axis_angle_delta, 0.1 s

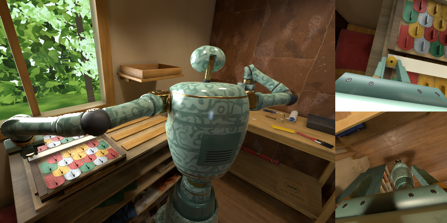R 337 -431 240, 0 1 -100, -86 -50 -1, 110. L 25 816 91, 39 29 -87, 58 -81 -1, 27. Base. Camera -611 336 567, 90 -19 -40, -18 -98 6

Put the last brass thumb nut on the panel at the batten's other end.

right position: 0.0 0.0 0.0
left position: 0.0 0.0 0.3; rotation: -0.59 0.77 -0.24 0.1; gripper: 0.0
base: 0.0 0.0 0.0
